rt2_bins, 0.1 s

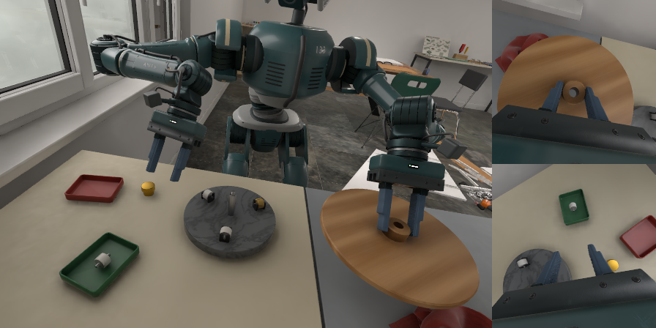R 449 -344 131, 47 -26 -84, -48 -88 1, 52. L 624 88 159, 59 -14 -79, -23 -97 0, 41. Base. Camera 914 -251 460, -83 15 -54, 10 99 12

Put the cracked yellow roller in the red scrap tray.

0 128 131 128 128 128 132 135 128 128 128 128 128 128 252 128 128 128
